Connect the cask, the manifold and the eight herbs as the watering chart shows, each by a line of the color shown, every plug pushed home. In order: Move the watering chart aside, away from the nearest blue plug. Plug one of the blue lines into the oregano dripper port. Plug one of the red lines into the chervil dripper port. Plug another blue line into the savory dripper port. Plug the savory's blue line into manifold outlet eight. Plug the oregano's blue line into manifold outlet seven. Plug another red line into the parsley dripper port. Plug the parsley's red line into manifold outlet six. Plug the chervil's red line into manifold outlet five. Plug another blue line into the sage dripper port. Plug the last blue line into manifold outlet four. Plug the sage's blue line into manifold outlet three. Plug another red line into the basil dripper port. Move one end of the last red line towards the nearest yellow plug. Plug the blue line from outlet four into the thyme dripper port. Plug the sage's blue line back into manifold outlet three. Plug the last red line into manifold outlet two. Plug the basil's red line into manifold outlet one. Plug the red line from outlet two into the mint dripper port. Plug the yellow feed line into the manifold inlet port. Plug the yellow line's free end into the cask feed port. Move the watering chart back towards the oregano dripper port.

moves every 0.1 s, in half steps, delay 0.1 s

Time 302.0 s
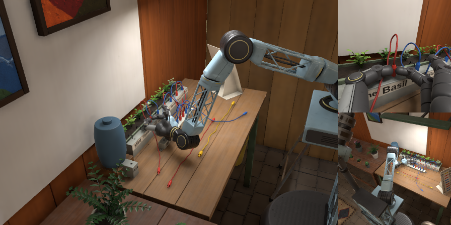C531 R467718591436502577577500564004t500484657i530595676m500511660r470595676e560611550

R500520500
R500522500
R500516500
hold
hold
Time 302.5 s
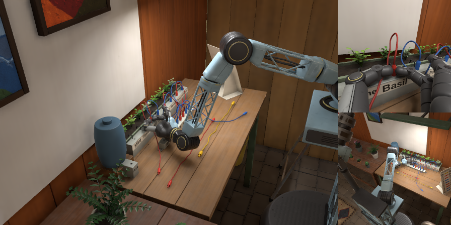C531 R467719591436502577577501564004t500484657i530595676m500511660r470595676e560613550

hold
hold
R500508500t500512493i500503499m500480487r500503499
R500500500t500505497i500514493m500491494r500514493
Rt500496500i500521488m500504499r500524486
R501498496t500493500i500516490m500509500r500521486
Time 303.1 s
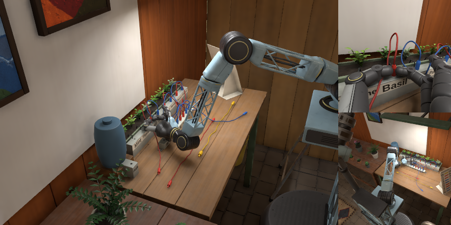C531 R467719591436503577577501564004t500484657i530599674m500512660r470599674e560612550

R513486483495502496500t500492501i500516489m500510500r500517487e510474488
R526472468488504492500i500512490m500507501r500508493
R538460455475508486500t500496500i500509493m500502500r500508493
R543460452463510479500t500499500r500503497
R543464446453510474500t500501500r500503497
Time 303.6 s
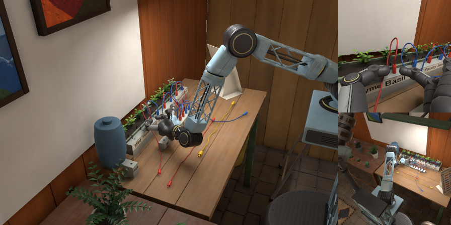C531 R471715585438513577578502562021t500476658i530623658m500521660r470622659e564602549

R543472438448510472500r500504496
R540486435445510473500
R536494435443510473500r500502498
R535500431443510475500
R532502426442512477500
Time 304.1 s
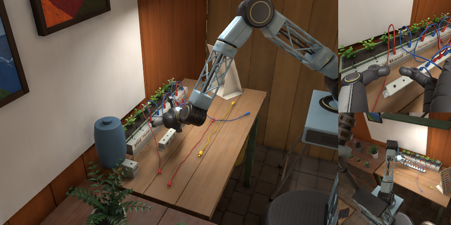C531 R482710570451557566584511553020t500477658i530625657m500521660r470625657e579579558

R528502419444514477500
R523500409444518477500r500506495
R512496395444526477500r500511490
R502490388448534478500r500509492
R489500397451538481500r500499500
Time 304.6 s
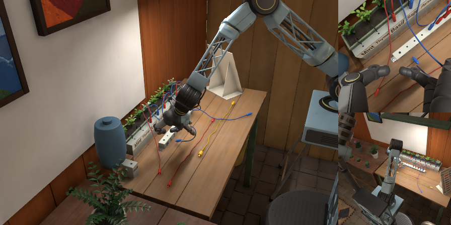C531 R489711547469588536592517536020t500477658i530625657m500521660r470626656e585574569

R488508399457540483500r500501499
R494516392463544483500
R501528390469546485500r500502498
R509538392473546486500r500503498
R513544398477544487500
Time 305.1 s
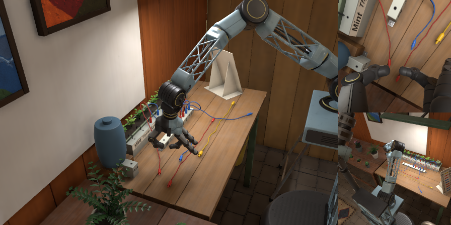C531 R488713519491599509599510495020t500477658i530625657m500521660r470623658e576586570

R514550408483538489500r500501499
R512558424488528492500
R508558452493516496500
R504550478
R501532496500502500500
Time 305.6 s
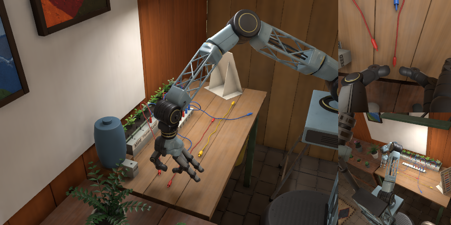C531 R491726497500600497594499466020t500477658i530625657m500521660r470625657e568597563

hold
R502500501
hold
hold
hold
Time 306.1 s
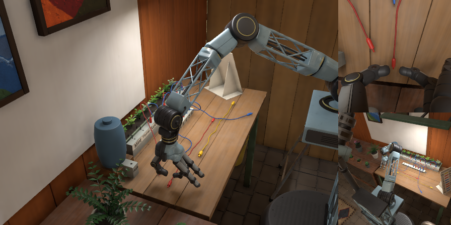C531 R491730496500600497594499465020t500477658i530625657m500521660r470624657e566599562

hold
R499526502498500501500
R501548502
R501554502
R500538500
R500526500
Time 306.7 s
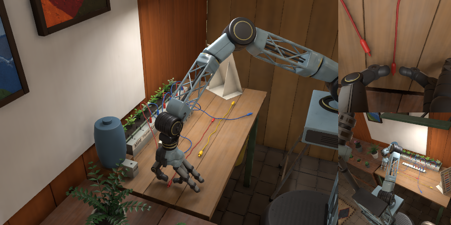C531 R491738497500600496594499465020t500477658i530625657m500521660r470624657e564603562

R500522500
R500512500
hold
Rm500500501
hold
Rt500501501m500499501
Rt500504501m500496501
hold
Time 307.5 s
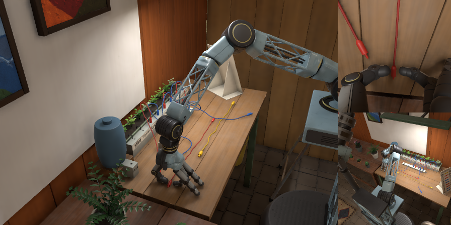C531 R491741497499600496594500465019t500477657i530625657m500520659r470624657e563606561

Rt500504501m500496501
Rt500503500m500496500
Rt500503500m500496500
Rt500503500m500496500
Rt500500499m500497499
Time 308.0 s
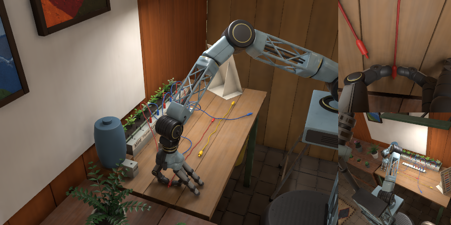C531 R491741497499600496594500465009t500482657i530625657m500515659r470624657e563606561

Rt500505497i500496503m500489495r500496503
Rt500510494i500493506m500482489r500493506
Rt500512493i500492506m500481488r500493506
Rt500513494i500492506m500481489r500492506
Rr500492506
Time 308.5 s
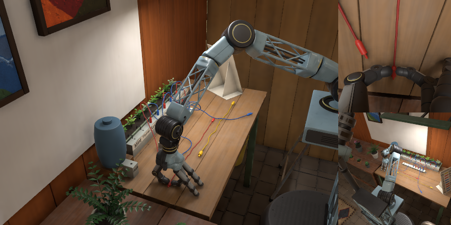C531 R491742496500600496594499465005t500483656i530622659m500512658r470620661e563606562

Ri500492506r500492506
Ri500492506m500480488r500492506
hold
R499504502
R499498502i500492506r500492505
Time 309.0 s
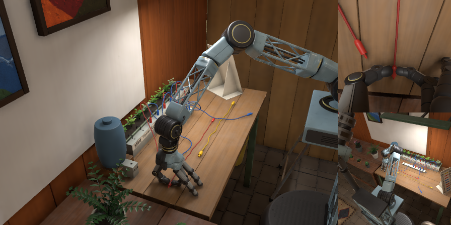C531 R491741496501600495594498465004t500484657i530618662m500512659r470616665e563607562

R499490502
R499480502i500492505r500492505
R499470502i500492505r500492505
R500460500i500492505r500492505
R500458500i500492505r500492505
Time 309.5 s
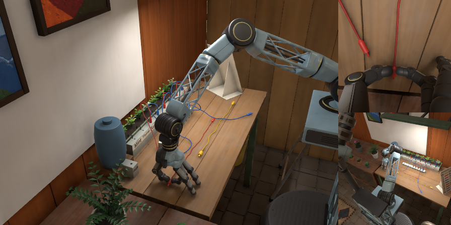C531 R491738497500600496594499465004t500484657i530609668m500512659r470607670e564604562

R500472500i500492505r500494503
Ri500491504
hold
Ri500495502r500497501
hold
